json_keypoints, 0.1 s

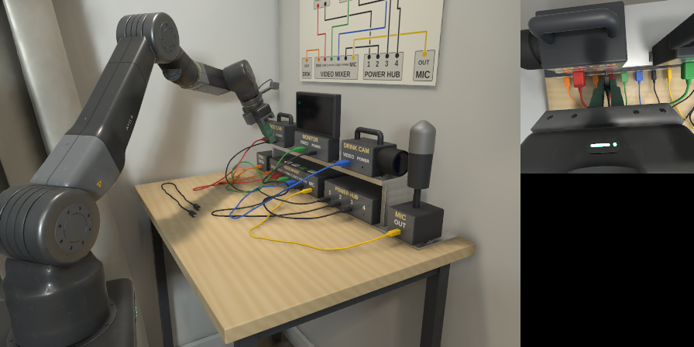R 621 506 153, 43 6 -90, 14 -99 0, 11. Base. Camera 207 -629 375, 30 91 -27, 95 -32 -3
{"arm": {"points": [569.2, 498.5, 261.2, 619.0, 521.5, 153.3, 623.3, 491.1, 153.2]}, "base": [0.0, 0.0, 0.000]}

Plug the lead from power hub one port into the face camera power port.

{"arm": {"points": [577.7, 500.0, 260.9, 627.6, 517.6, 152.8, 630.4, 497.8, 152.6]}, "base": [0.1, 0.0, 0.000]}
